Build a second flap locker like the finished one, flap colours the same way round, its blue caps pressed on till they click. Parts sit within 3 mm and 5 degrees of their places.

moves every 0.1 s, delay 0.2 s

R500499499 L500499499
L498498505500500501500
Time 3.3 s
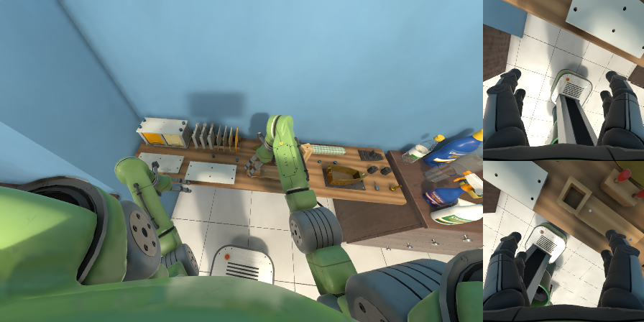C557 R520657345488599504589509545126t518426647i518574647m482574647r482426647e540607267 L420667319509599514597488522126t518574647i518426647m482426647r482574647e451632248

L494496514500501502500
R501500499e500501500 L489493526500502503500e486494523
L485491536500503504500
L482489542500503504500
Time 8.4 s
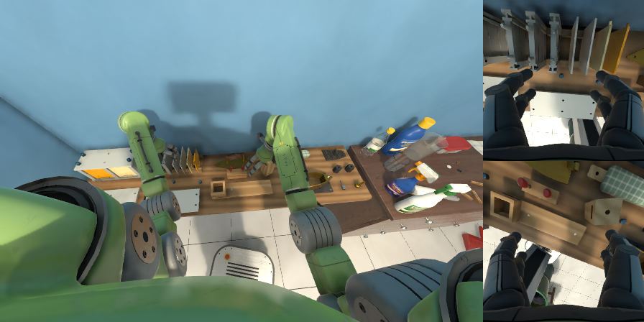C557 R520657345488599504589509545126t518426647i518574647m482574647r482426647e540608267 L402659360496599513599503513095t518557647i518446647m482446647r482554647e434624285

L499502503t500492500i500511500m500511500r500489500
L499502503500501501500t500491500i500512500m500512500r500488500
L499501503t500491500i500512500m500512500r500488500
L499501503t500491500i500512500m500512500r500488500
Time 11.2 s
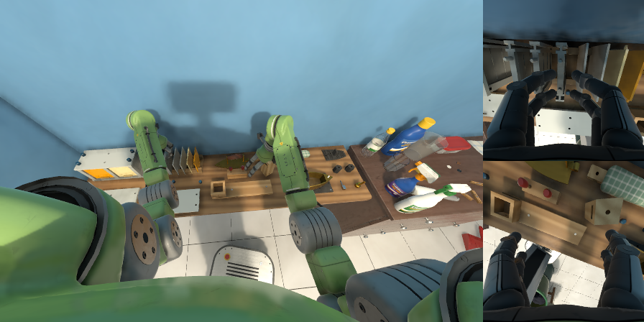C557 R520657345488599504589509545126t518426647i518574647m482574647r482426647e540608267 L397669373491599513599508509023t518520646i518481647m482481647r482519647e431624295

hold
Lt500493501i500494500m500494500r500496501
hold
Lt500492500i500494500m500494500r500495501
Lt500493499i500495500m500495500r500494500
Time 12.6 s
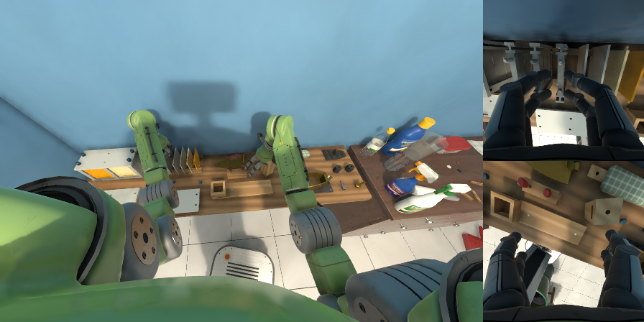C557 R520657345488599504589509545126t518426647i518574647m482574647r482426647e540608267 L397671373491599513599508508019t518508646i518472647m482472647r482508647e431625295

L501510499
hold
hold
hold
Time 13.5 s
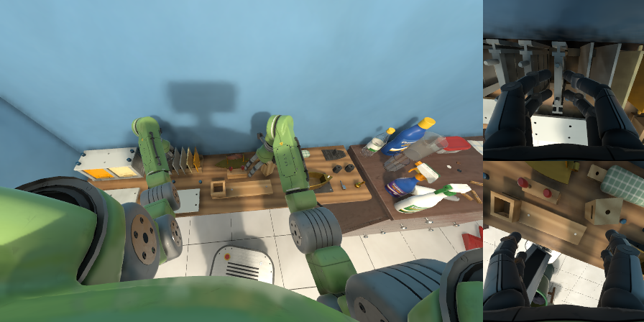C557 R520657345488599504589509545126t518426647i518574647m482574647r482426647e540608267 L397677374491599514599508509012t518504644i518476647m482476647r482505645e431626294

Lt500498500i500506500m500506500
Lt500497500i500506500m500506500r500497498
Li500507499m500507499r500495497
Lt500496499i500508498m500508498r500493496
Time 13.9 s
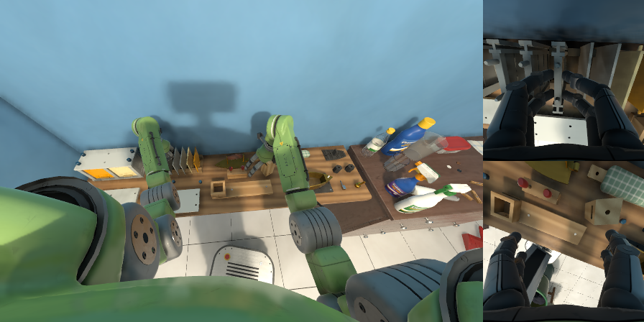C557 R520656345488599504589509545126t518426647i518574647m482574647r482426647e540608267 L397677374491599514599508509009t518504645i518479647m482479647r482505644e431626294

Li500510498m500509498r500492496
Lt500496498i500510497m500510497r500491496
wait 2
L501491498
L501480498
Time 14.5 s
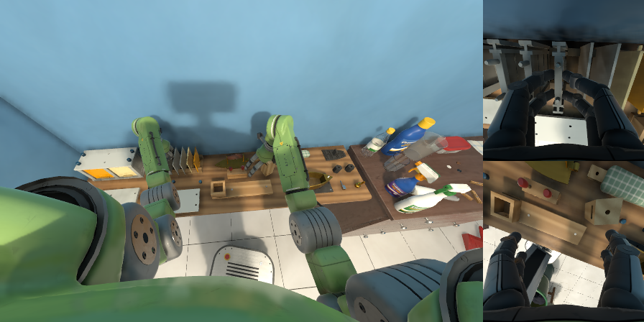C557 R520656345488599504589509545126t518426647i518574647m482574647r482426647e540608267 L397677374491599514599508509008t518504645i518481648m482481648r482504644e431626294

L501467499
L501459499
L501455499
L501455499e496483511
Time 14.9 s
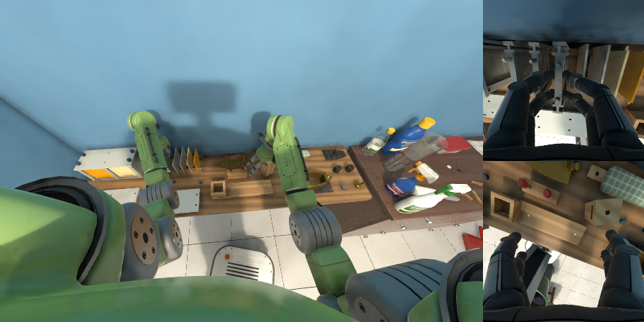C557 R520656345488599504589509545126t518426647i518574647m482574647r482426647e540608267 L397667373491599514599508509008t518504645i518481648m482481648r482504644e431624294

L500456499e496484512
L499456498
L493461490
L486467480
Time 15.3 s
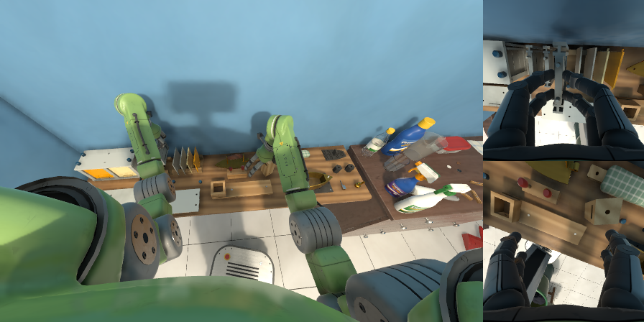C557 R520657345488599504589509545126t518426647i518574647m482574647r482426647e540608267 L397646373491599514599508509008t518504645i518481648m482481648r482504644e429615298

L477480469
L471492462
L469500459
L468502459
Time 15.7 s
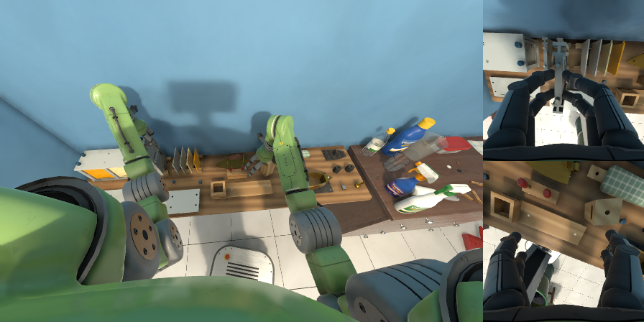C557 R520657345488599504589509545126t518426647i518574647m482574647r482426647e540608267 L389638364491599514599508509008t518504645i518481648m482481648r482504644e427611295

L468504461
L467506462
L466509464
L465512466
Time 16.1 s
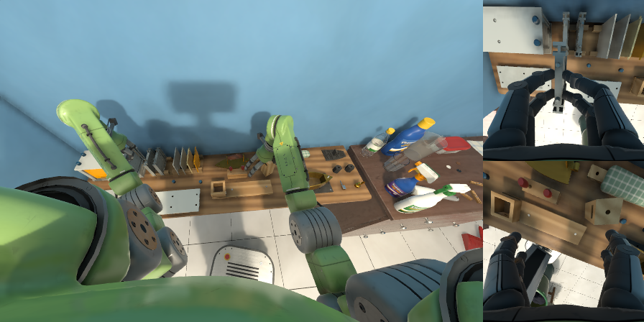C557 R520657345488599504589509545126t518426647i518574647m482574647r482426647e540608267 L372640345491599514599508509008t518504645i518481648m482481648r482504644e422614284

L464516469
L464519473
L463523477
L463526481
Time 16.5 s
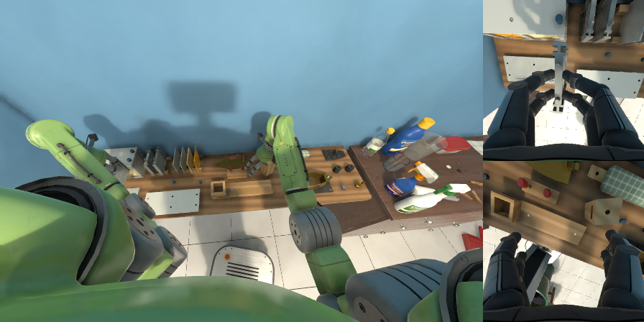C557 R520657345488599504589509545126t518426647i518574647m482574647r482426647e540608267 L356647333491599514599507509008t518504645i518481648m482481648r482504644e415618279

L464528484
L464530486
L464531487
L465530488
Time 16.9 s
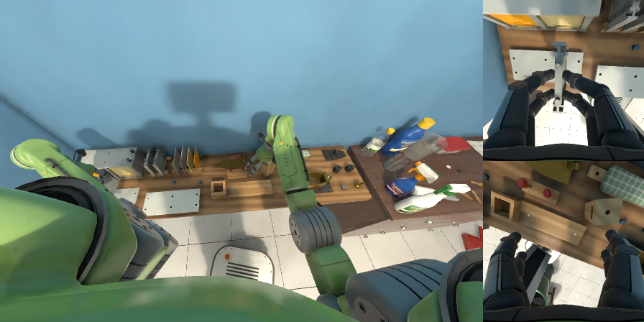C557 R520657345488599504589509545126t518426647i518574647m482574647r482426647e541608267 L342658326492599513599507509008t518504645i518481648m482481648r482504644e409621278

L472524490
L481516493
L491508496
hold
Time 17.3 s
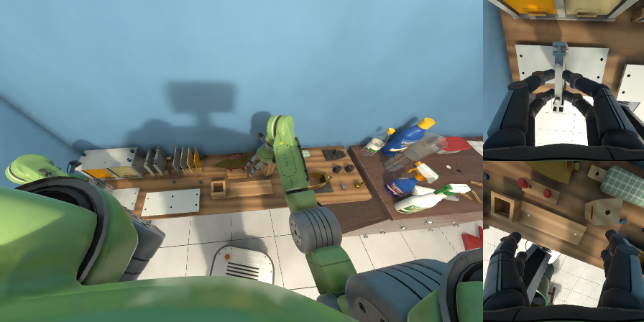C557 R521657345488599504589509545126t518426647i518574647m482574647r482426647e541608267 L327671322492599513599507509008t518504645i518481648m482481648r482504644e400620277

hold
hold
hold
hold
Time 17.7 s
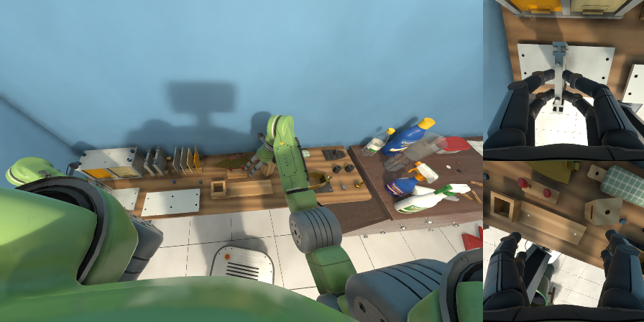C557 R521657345488599504589509545126t518426647i518574647m482574647r482426647e541608267 L326672322491599514599508509008t518504645i518481648m482481648r482504644e400620277

L500502500501500502500
L500505500502500503500
L500506500
L501505500
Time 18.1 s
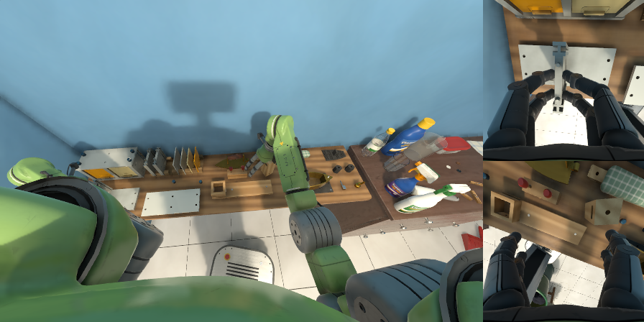C557 R521657345488599504589509545126t518426647i518574647m482574647r482426647e541608267 L326673322489598514599510509008t518504645i518481648m482481648r482504644e400621277

L501505500500500501500
L501506499
L501505499
L501503499
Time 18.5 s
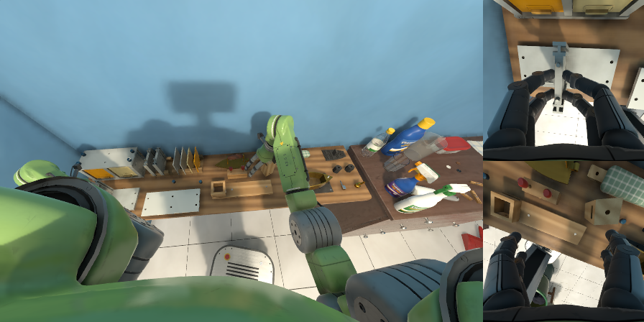C557 R521657345488599504589509545126t518426647i518574647m482574647r482426647e541608267 L326676323488598515599511509008t518504645i518481648m482481648r482504644e401623277

hold
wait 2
L501500499t500499499i500502499m500502499r500499499
Lt500501500i500501500m500501500r500499500
Li500499500m500499500r500501500
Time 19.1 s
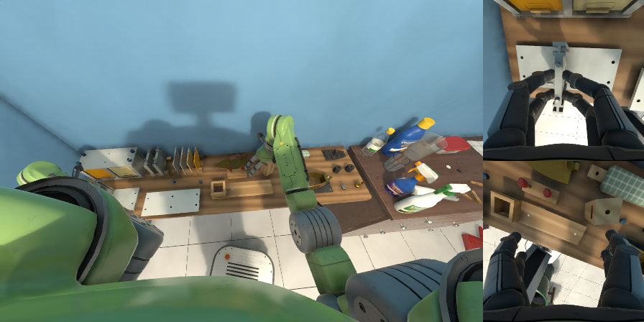C557 R520657345488599504589509545126t518426647i518574647m482574647r482426647e540608268 L326678323488598515599511509009t518505645i518480648m482480648r482504644e401623277

Lt500502500i500499500m500499500r500502500
Lt500502500i500498500m500498500r500502500
Lt500503500i500497500m500497500r500503500
Lt500512500i500493499m500493499r500511501
Lt500518501i500490499m500489499r500518502
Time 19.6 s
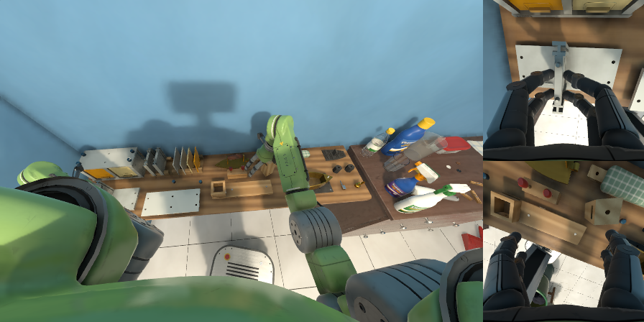C557 R520657345488599504589509545126t518426647i518574647m482574647r482426647e541608267 L326678323488598515599511509014t518507645i518478648m482478648r482507644e402623277

Li500493499m500493499r500516502
Lt500509501i500498500m500498500r500511502
Li500502499m500502499
Li500504500m500504500
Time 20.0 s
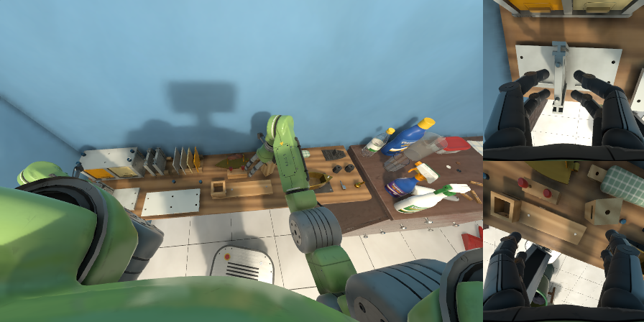C557 R520657345488599504589509545126t518426647i518574647m482574647r482426647e541608267 L326678323488598515599511509039t518525646i518470647m482469647r482524646e401623277

hold
Li500502500r500501500
L501494499
L502485500501500500500
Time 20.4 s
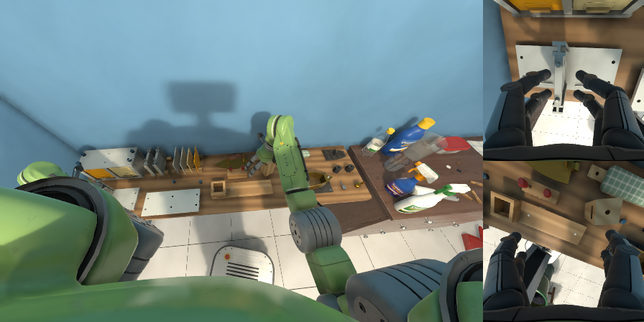C557 R520657345488599504589509545126t518426647i518574647m482574647r482426647e541608267 L326678323488598515599511509037t518526647i518473647m482473647r482526647e402623277

L511481507503500501500
L526484520506499503500
L537488530508499504500
L540490533509499504500
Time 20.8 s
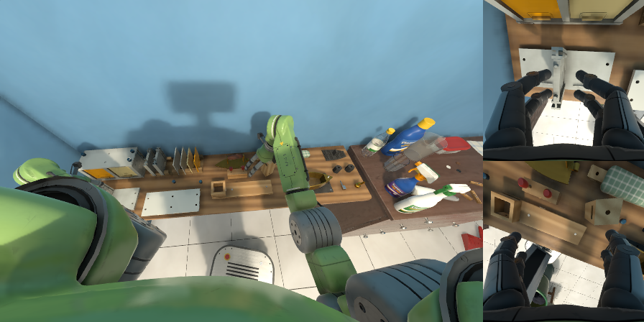C557 R521657345488599504589509545126t518426647i518574647m482574647r482426647e541608267 L329672325486597518599512510037t518526647i518473647m482473647r482526647e403623277

L540491534509499503500
L539492533509499503500
L538492532509499504500
L539491533510498504500
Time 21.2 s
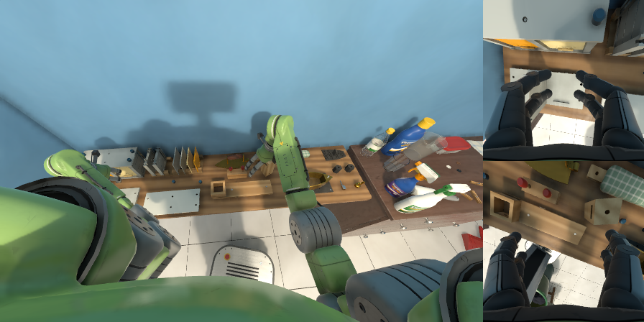C557 R520657345488599504589509545126t518426647i518574647m482574647r482426647e540608267 L347668342479593531598517514037t518526647i518473647m482473647r482526647e418630276

L540491533510498503500
L539491533510499503500
L539491533509499504500
L539491533509499504500
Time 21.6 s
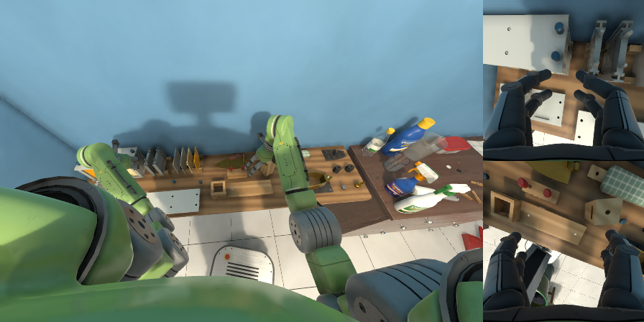C557 R520657345488599504589509545126t518426647i518574647m482574647r482426647e540608267 L364664357474586544596520519037t518526647i518473647m482473647r482526647e429634274

L539491533509499504500
L539493532510499504500
L531499525508499503500
L517510513
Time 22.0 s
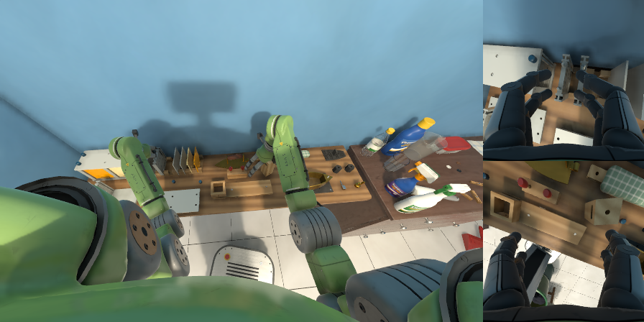C557 R520657345488599504589509545126t518426647i518574647m482574647r482426647e540608267 L381660372467578554594523524037t518526647i518473647m482473647r482526647e437636274

L506513503
L501507499501501500500
hold
hold
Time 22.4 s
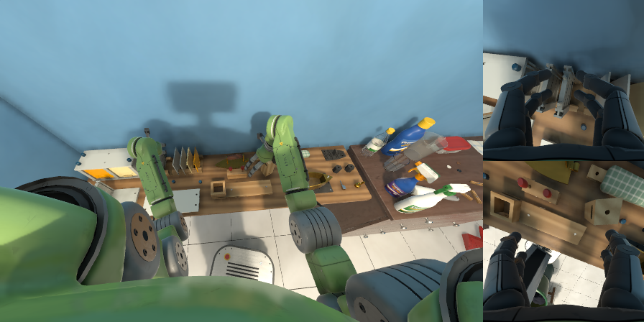C557 R520657345488599504589509545126t518426647i518574647m482574647r482426647e540608267 L385664376466576556594523525037t518526647i518473647m482473647r482526647e438637273

hold
Lt500492501i500497500m500497500r500496501
hold
Lt500491501r500496501
Lt500489499r500494500
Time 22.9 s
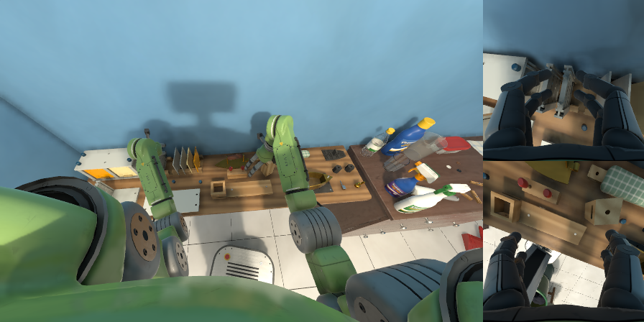C557 R520657345488599504589509545126t518426647i518574647m482574647r482426647e540608267 L385664376467575557594523525036t518525647i518473647m482473647r482526647e439637273

Lt500488498r500494500
Lr500493500
Lr500493499
Lr500493499
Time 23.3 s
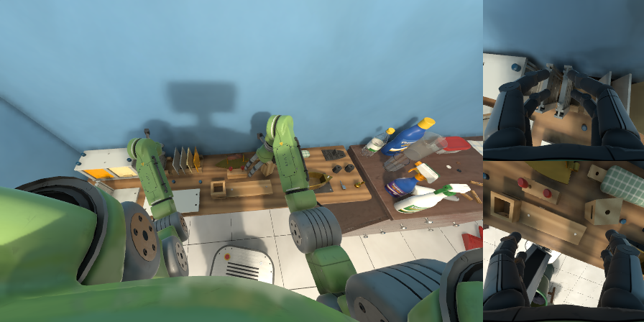C557 R520657345488599504589509545126t518426647i518574647m482574647r482426647e540608267 L385664375467575557594523525022t518509646i518471647m482470647r482519648e439637273

Lr500492499
Lr500493499
L501499499r500495499
Lr500497499
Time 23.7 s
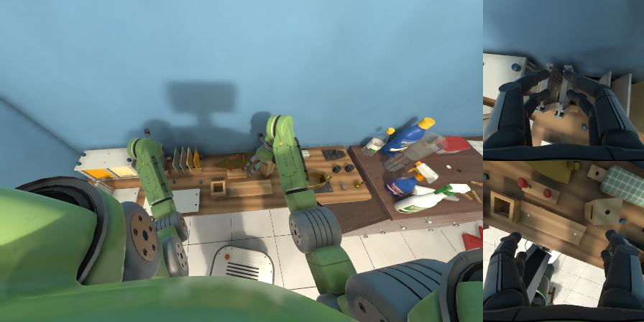C557 R520657345488599504589509545126t518426647i518574647m482574647r482426647e540608267 L385664375467575557594523525020t518506646i518471647m482470647r482510647e438637273

hold
L501503499
L501509499
L501515499
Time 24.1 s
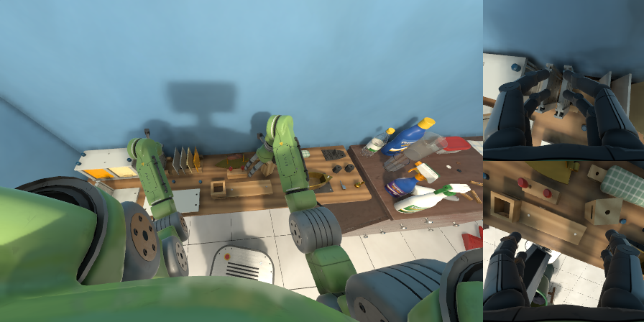C557 R520657345488599504589509545126t518426647i518574647m482574647r482426647e540608267 L385665376467575557594523525020t518506646i518471647m482470647r482506646e439637272

L501518499
L501521499
L500521499
L500520499
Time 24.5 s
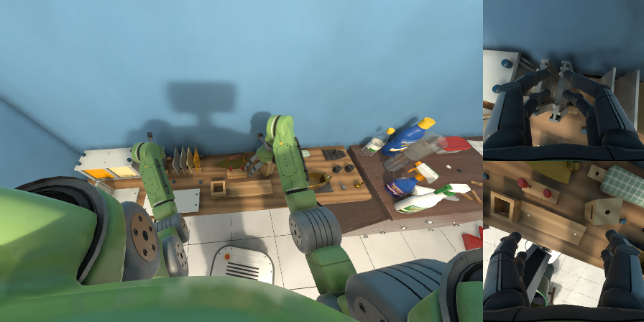C557 R520657345488599504589509545126t518426647i518574647m482574647r482426647e540608267 L385673376467575557594523525020t518506646i518471647m482470647r482506646e439639271

L501520498
L501516498
L501511499
L501504499
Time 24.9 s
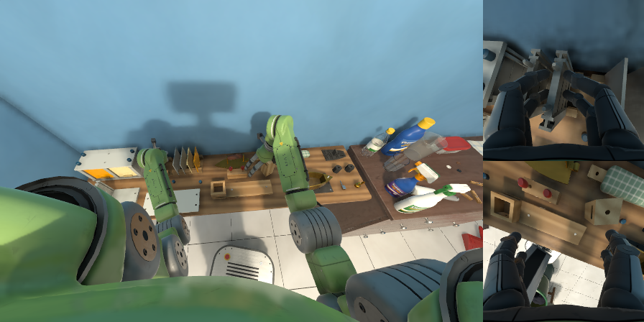C557 R520657345488599504589509545126t518426647i518574647m482574647r482426647e540608267 L385682375467576557594523525020t518506646i518471647m482470647r482506646e440640270

L501501499
hold
hold
Lt500491495i500507500m500507500r500494497
Li500505501m500506501
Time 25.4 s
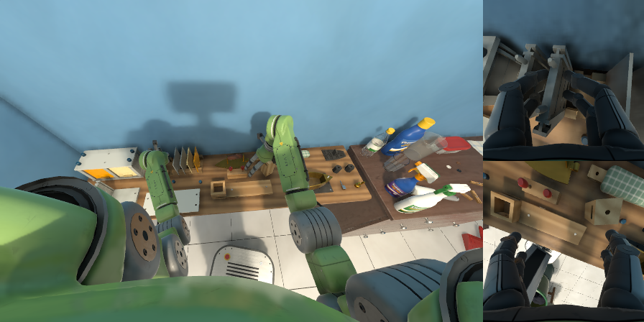C557 R520657345488599504589509545126t518426647i518574647m482574647r482426647e540608267 L385683376467575557594523525020t518506646i518471647m482470647r482506646e440640270

Li500505501m500506501r500495497
Li500506500m500506500r500497497
Li500507499m500507499
Li500507499m500508499r500498498
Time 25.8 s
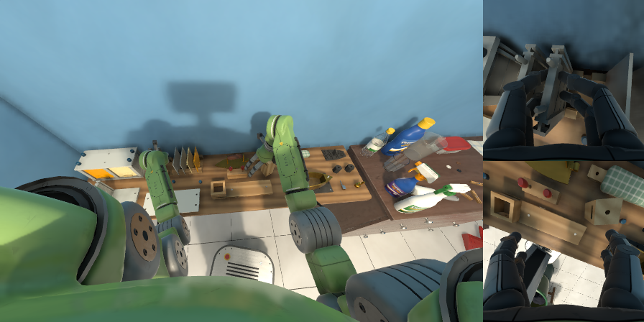C557 R520657345488599504589509545126t518426647i518574647m482574647r482426647e540608267 L385683376467575557594523525006t518498641i518476648m482476648r482501643e440640270

Li500507499r500498498
Li500507499m500507499
Li500507499m500508498r500498497
Lt500500501i500507499m500508498r500497497
Li500508498m500509497r500496496
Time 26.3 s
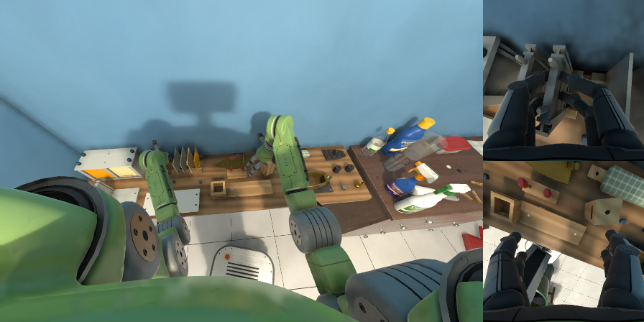C557 R520657345488599504589509545126t518426647i518574647m482574647r482426647e540608267 L385683376467575557594523525000t518499641i518482647m482483647r482499640e440640270

Lt500498501i500509498m500510497r500494497
L501498499i500509496r500493496
L501490499
L501479499
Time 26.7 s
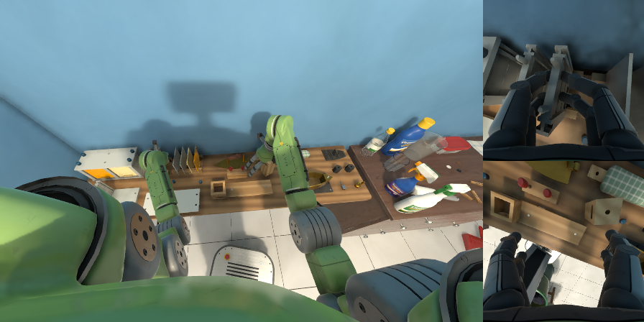C557 R520657345488599504589509545126t518426647i518574647m482574647r482426647e540608267 L385683376467575557594523525000t518500643i518484648m482484647r482499639e440640270

L500466499i500501499m500501499r500498500e498498504
L501457499i500502498m500502498e497497506
L501452499i500504498r500496499e496494508
L500452498t500498498i500507497m500504497r500494497e495492511
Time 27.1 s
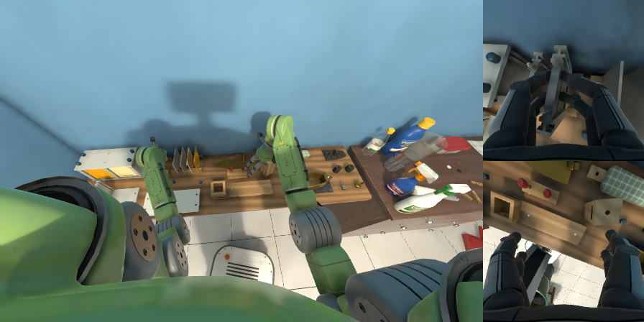C557 R520656345488599504589509545126t518426647i518574647m482574647r482426647e540607267 L385673375467575557594523525000t518499644i518483647m482484647r482499640e439638271

L495453496i500510497m500507498r500493497
L489456493m500509497r500493496
L476464485
L464474477
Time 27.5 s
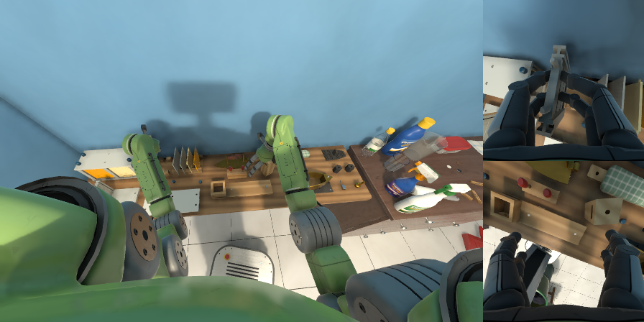C557 R520656345488599504589509545126t518426647i518574647m482574647r482426647e540608267 L384653375467575557594523525000t518499643i518484647m482483647r482497639e436635275

L458481472
L456484471
L456486471
L455488471
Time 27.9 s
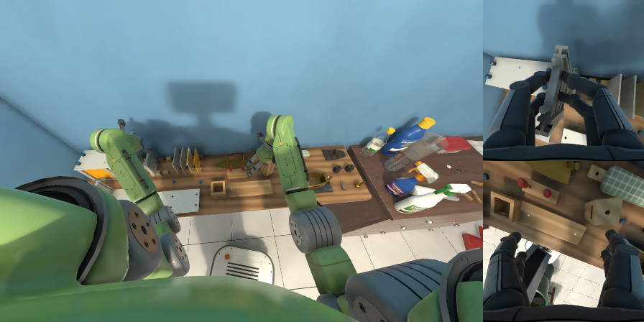C557 R520656345488599504589509545126t518426647i518574647m482574647r482426647e540608267 L368643365467575557594523525000t518500643i518484647m482483647r482497639e429632275

L455493471
L455497471500499501500
L456503471
L456507472
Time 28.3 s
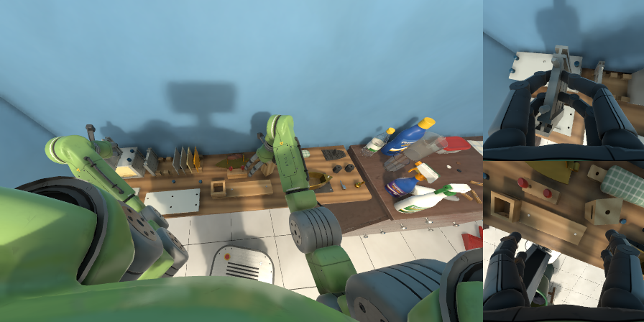C557 R520656345488599504589509545126t518426647i518574647m482574647r482426647e540608267 L348640354467575557594523525000t518500643i518484647m482483647r482497639e420629274

L456512472
L457516472
L460521473
L461524474
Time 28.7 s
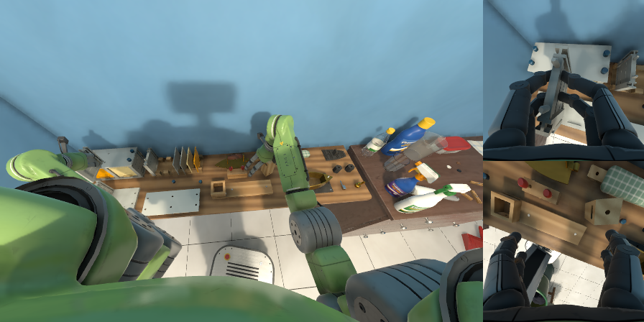C557 R520656345488599504589509545126t518426647i518574647m482574647r482426647e540608267 L328644342467575557594523525000t518500643i518484647m482483647r482497639e410627272

L461525474
L462525475
L462526475
L464528476
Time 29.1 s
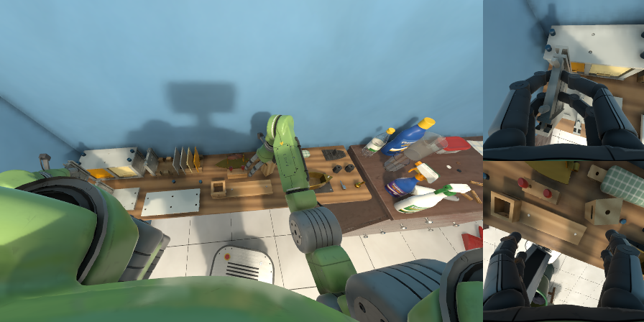C557 R520656345488599504589509545126t518426647i518574647m482574647r482426647e541608267 L310655332467575557594523525000t518500643i518484647m482483647r482497639e400624269

L473533482
L484538489
L494534494
L500524498
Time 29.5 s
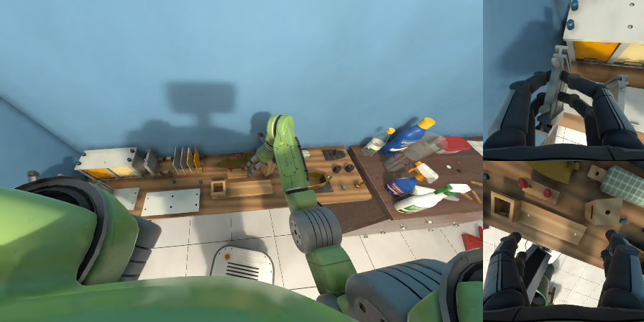C557 R521656345488599504589509545126t518426647i518574647m482574647r482426647e541608268 L297667324467575557594523525000t518500643i518484647m482483647r482497639e393620267

L503512500
hold
L502499499500500500500
hold
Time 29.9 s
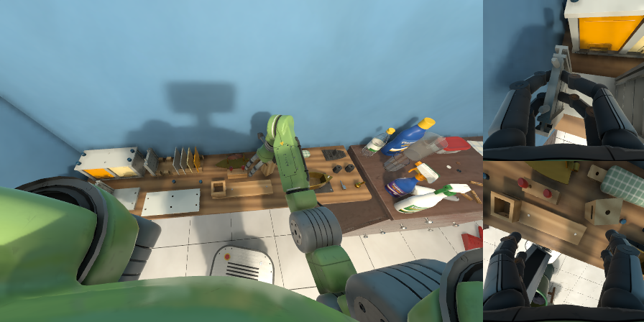C557 R521657345488599504589509545126t518426647i518574647m482574647r482426647e541608267 L295678323466575557594523525000t518500643i518484647m482483647r482497639e391619267

hold
L500502499501500498500
L500504499503500496500
L500505499503500496500
